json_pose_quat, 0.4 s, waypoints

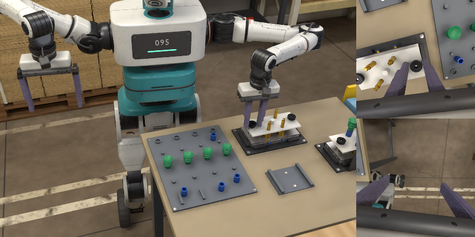R 370 -348 256, 0 0 -100, 0 -100 0, 128. L 341 291 76, 0 0 -100, 3 -100 0, 37. Base. Camera 1365 -159 991, -76 14 -64, 17 99 1
{"right": {"position": [0.370, -0.348, 0.256], "rotation": [0.000, -1.000, 0.000, 0.000], "gripper": 0.128}, "left": {"position": [0.341, 0.291, 0.076], "rotation": [0.001, 1.000, 0.016, -0.001], "gripper": 0.037}, "base": [0.000, 0.000, 0.000]}

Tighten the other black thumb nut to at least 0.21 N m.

{"left": {"position": [0.341, 0.291, 0.077], "rotation": [0.002, 0.899, 0.437, 0.000]}}
